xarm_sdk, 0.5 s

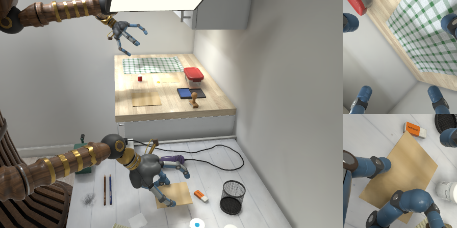R 714 -434 836, 66 0 -75, 0 -100 0, 77, tips 0 -32 177, 85 0 179, -2 65 185, 26 0 113. L 682 613 1078, 76 -25 -60, -64 -12 -76, 155, tips 0 87 179, 87 0 179, 0 -87 179, -87 0 179. Camera 568 -1139 1582, 18 84 -51, 98 -18 4
right.set_servo_cartesian([714.4, -433.5, 835.7, -180.0, -41.1, 0.0])
right.set_gripper_position(333)
right.move_thumb(0.0, -31.6, 177.0)
right.move_index(85.2, 0.0, 178.8)
right.move_middle(-1.8, 64.6, 184.7)
right.move_ring(25.7, 0.0, 113.4)
left.set_servo_cartesian([681.8, 613.2, 1077.9, -128.2, -14.5, -97.0])
left.set_gripper_position(672)
left.move_thumb(0.0, 86.9, 178.7)
left.move_index(87.0, 0.2, 179.0)
left.move_middle(-0.3, -87.2, 179.0)
left.move_ring(-87.2, 0.0, 178.7)

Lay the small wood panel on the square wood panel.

right.set_servo_cartesian([711.1, -358.0, 917.6, -180.0, -41.0, 0.0])
right.set_gripper_position(269)
right.move_thumb(0.0, -17.1, 169.7)
right.move_index(85.8, 0.0, 179.2)
right.move_middle(-2.0, 39.2, 180.1)
right.move_ring(25.5, 0.0, 113.5)
left.set_servo_cartesian([681.6, 613.4, 1077.8, -128.2, -14.5, -97.0])
left.set_gripper_position(671)
left.move_thumb(0.0, 87.7, 178.4)
left.move_index(86.6, 0.3, 179.0)
left.move_middle(-0.3, -86.9, 179.0)
left.move_ring(-86.9, 0.0, 178.7)
